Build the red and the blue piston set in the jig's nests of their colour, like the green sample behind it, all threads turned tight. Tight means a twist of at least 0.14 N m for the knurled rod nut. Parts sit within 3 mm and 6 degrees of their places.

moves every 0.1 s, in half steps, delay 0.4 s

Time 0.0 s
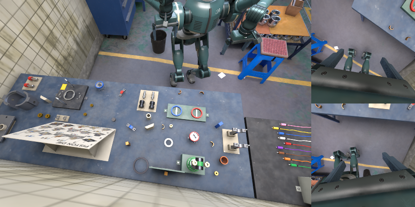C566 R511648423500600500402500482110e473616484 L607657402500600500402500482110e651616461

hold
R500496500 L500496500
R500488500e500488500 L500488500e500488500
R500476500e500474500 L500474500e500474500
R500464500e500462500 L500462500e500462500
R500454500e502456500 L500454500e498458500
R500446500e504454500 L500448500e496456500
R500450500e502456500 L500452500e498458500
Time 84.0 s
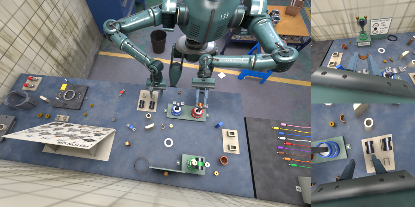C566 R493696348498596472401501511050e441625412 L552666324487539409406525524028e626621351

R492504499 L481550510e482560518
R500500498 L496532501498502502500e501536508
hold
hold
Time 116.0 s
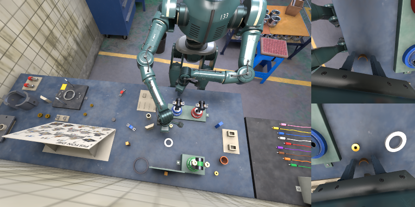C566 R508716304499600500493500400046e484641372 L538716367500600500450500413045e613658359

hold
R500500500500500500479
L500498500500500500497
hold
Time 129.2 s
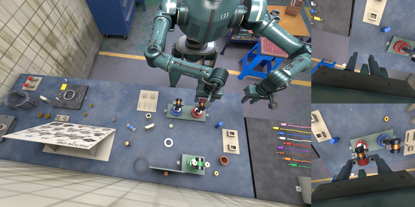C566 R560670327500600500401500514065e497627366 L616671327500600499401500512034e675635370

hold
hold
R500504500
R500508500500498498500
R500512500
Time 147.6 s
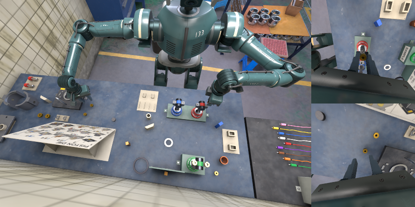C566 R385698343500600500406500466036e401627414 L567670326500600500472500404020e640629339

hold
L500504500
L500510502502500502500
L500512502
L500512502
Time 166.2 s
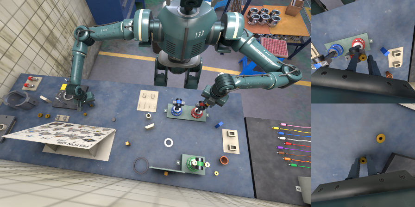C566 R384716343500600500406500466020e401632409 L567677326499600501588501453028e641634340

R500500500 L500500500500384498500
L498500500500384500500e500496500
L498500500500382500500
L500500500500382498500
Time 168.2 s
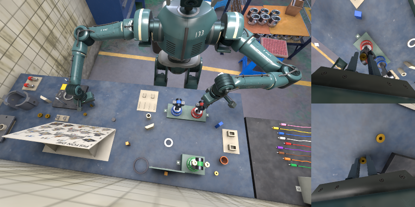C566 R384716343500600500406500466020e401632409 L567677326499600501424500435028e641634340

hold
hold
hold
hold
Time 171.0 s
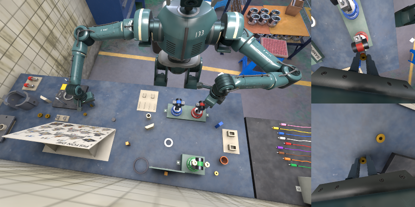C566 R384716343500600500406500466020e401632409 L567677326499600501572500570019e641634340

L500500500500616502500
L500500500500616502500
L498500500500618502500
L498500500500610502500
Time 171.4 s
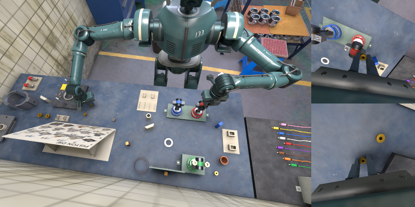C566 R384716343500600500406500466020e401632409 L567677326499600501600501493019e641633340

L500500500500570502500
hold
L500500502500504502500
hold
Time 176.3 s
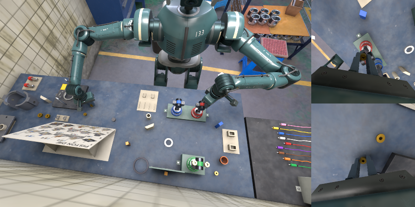C566 R384716343500600500406500466020e401631409 L567677326499600501414500449019e641634340

L498500500500604502500
L498500500500580502500
L500500502500552502500
L500500502500538502500
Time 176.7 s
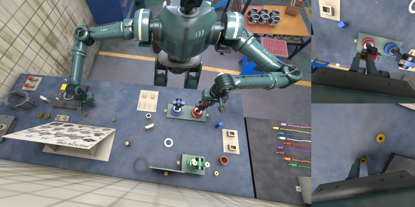C566 R384716343500600500406500466020e401632409 L567677326499600501403499524019e641634340

L500500500502536502500
L500500500502536502500
L500500500500540502500
L500500502500564502500e502496502
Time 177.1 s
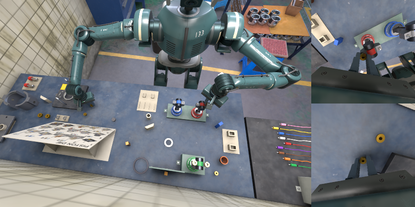C566 R384716343500600500406500466020e401632409 L567677326499600500435499576019e641634340

L498500502500592502500
L498500500500606502500
L500500500500608502500
L500502500500608502500
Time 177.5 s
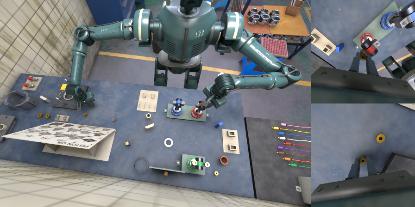C566 R384716343500600500406500466020e401632409 L567677326499600501456499590019e641634340

L500502500500604502500e500494500
L500500500500580500500
L500500500500472500500
hold
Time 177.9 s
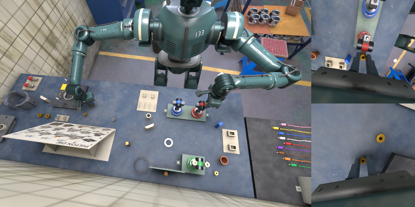C566 R384716343500600500406500466020e401632409 L567677326499600501525499597019e641634340

hold
hold
hold
L502500500500508500500
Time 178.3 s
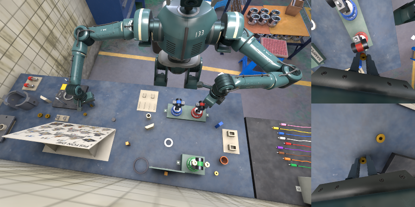C566 R384716343500600500406500466020e401632409 L567677326499600501551500586019e641634340

L502500500500520500500
L500500500500526500500
L500500500500524500500
L500500500500516500500
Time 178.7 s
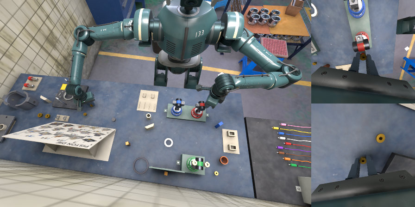C566 R384716343500600500406500466020e401632409 L567677326499600501549500587019e641634340

hold
hold
L500500500500512500500
L500500500500520500500
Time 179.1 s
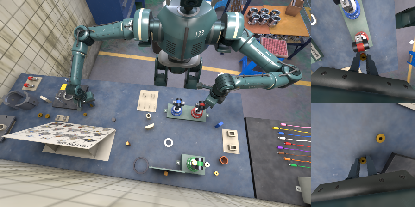C566 R384716343500600500406500466020e401632409 L567677326498600501562500578019e641634340

L500500500500516500500
hold
hold
R500478500 L500500502500492500500
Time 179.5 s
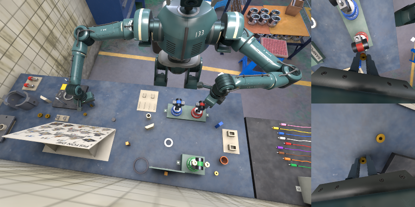C566 R384716343500600500406500466020e401632409 L567677326498600501567500574019e641634340

R506452497500498500500 L500500502500484500513
R523424489500488500500 L500500500500486500500
R546410479500476500500 L500496500
R571410468500454500500 L500478500
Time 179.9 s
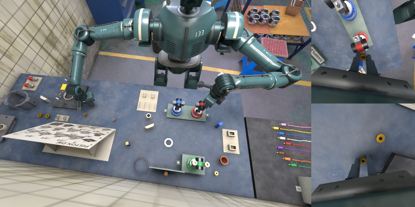C566 R384714343500600500406500466020e401631410 L567677326499600501569500573019e641634340

R592422463502434500500 L502458498500496500500
R606436462502420498500 L515448490500474500500
R614446461502410498500 L530450482502448498500
R621454464500406498500 L543464475502424498500
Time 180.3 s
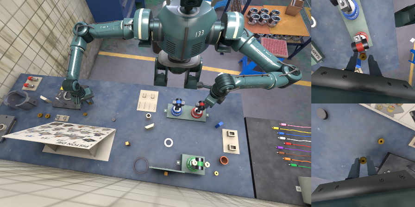C566 R391699340499600500411499454020e401629412 L567676326499600501564500577032e641634340

R623462468500406498500 L549480470500408498500
R623466470502406498500e510506432 L553492470500402498500
R626470472502406498500 L555498470500402498500
R628472473500406498500 L555504470500402498500
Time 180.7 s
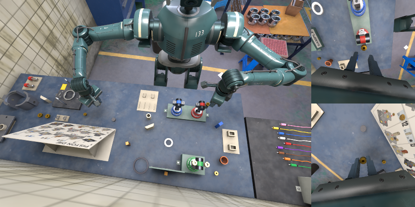C566 R417685331499600500461500408020e401630404 L573666323499600501535499594032e644629342

R628474477500406498500 L555506470500400498500
R629476481500406498500 L555508470500400498500e523494528
R631480483500408498500 L555508468498402498500e521490526
R631482487500408500500 L555508470498402496500
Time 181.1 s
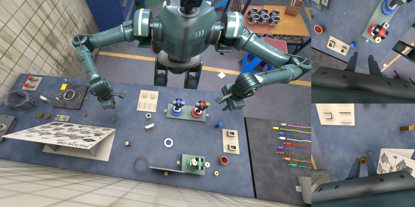C566 R440679326500600500520500402020e403631393 L583665318499600501474499596032e649628347

R630482489500406500500 L553510470500408498500
R632484493500406498500e574494411 L551510472500430498500
R632486495502406498500e579484417 L545508475498454498500
R633486499500406498500e588470422 L526506485498478500500
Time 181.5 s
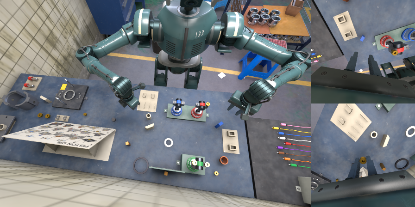C566 R471674322499600500583500444020e415634368 L596666310500600500412500547032e655627354

R631488501500406498500e595470429 L509504495500494500500
R631488505500406498500 L500500500
R630490509500406500500
R630492511500410500500
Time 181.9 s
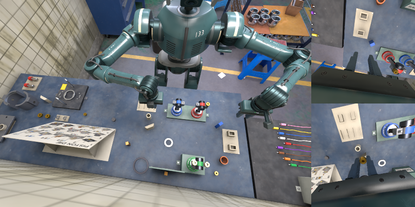C566 R495671321500600500600500501020e427632354 L604668305500600500401500512032e656627356

R631494515500418498500
R627496520500436498500
R619500521500454498500
R593506518500474498500
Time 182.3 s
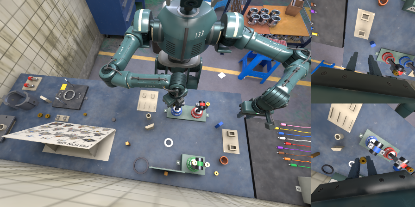C566 R526669322499600500571500570020e455627338 L604668305500600500401500512032e657628357

R562508515500490498500
R529506509500498498500
hold
hold
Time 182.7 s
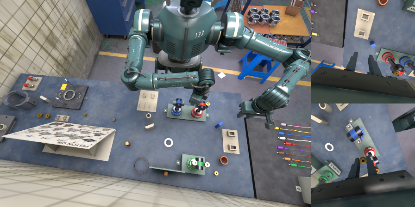C566 R551669326500600500541500591020e478627334 L604668305500600500401500512032e657628357

hold
hold
R500506500
R500510500
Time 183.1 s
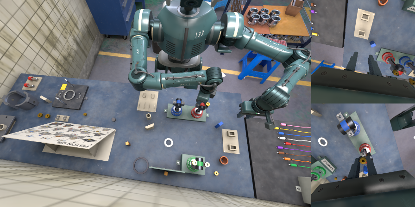C566 R554669328500600500540500591020e481627335 L604668305500600500401500512032e657628357

R500512500
R500512500
R500512500
R500512500
R500512500
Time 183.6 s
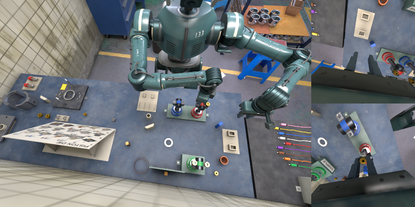C566 R554670328500600500541500591020e481628335 L604668305500600500401500512032e657628357

R500512500
R500510500
R500510500
R500512500
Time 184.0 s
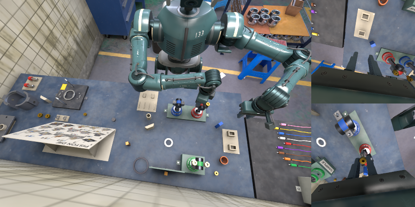C566 R554673328500600500541500591020e481629335 L604668305500600500401500512032e657628357

R500512500
R500512500
R500500500
hold
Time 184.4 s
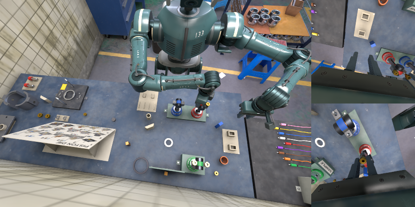C566 R554676327500600500541500591020e481631335 L604668305500600500401500512032e657628357

hold
hold
hold
hold
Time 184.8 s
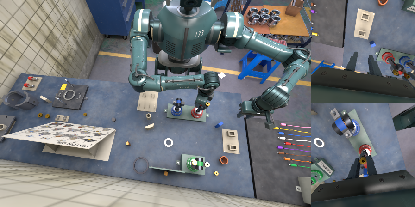C566 R554677328500600500541500591020e481631335 L604668305500600500401500512032e657628357

R500498500500548500500
R500498500500594500500
R500498500500616500500
R500498500500618500500
R500498500500618500500e500500500
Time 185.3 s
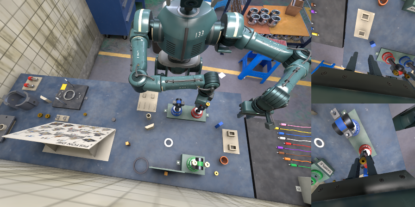C566 R554677328500600500543500590020e481631335 L604668305500600500401500512032e657628357

R500498500500618500500
R500498500500618500500
R500498500500620500500
R500498500500620500500
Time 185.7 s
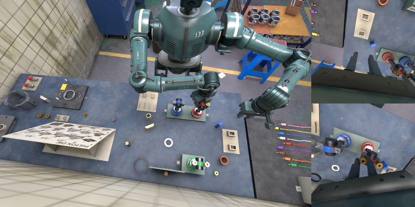C566 R554677328501600501598499518020e481633335 L604668305500600500401500512032e657628357

R500498500500618500500e500502500
R500498500500618500500
R500498500500618500500
R500498500500618500500e502496500
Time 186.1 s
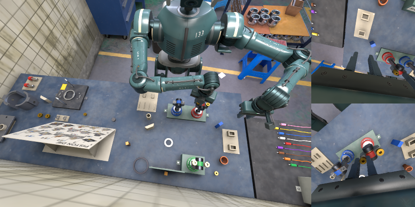C566 R554677327501600500584500446020e481634335 L604668305500600500401500512032e657628357

R500498500500618500500e500480498
R500498500500620500500
R498498500500620500500e502496500
R500498500500618500500
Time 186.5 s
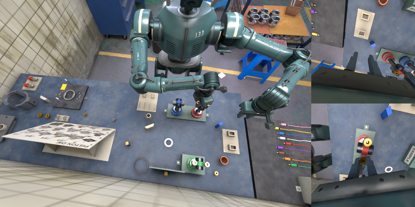C566 R554677327501600500515500401020e481635335 L604668305500600500401500512032e657628357

R500498500500618500500
R500498500500618500500e504506500
R500498500500620500500
R500498500500618500500
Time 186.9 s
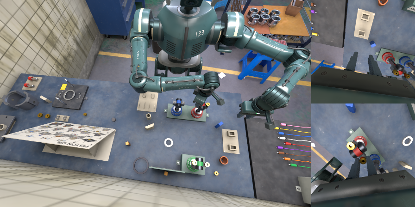C566 R554677327500600500427500431020e481633335 L604668305500600500401500512032e657627357

R500498500500618500500e498502500
R500498500500618500500e496484498
R500498500500618500500e498480498
R500498500498620500500
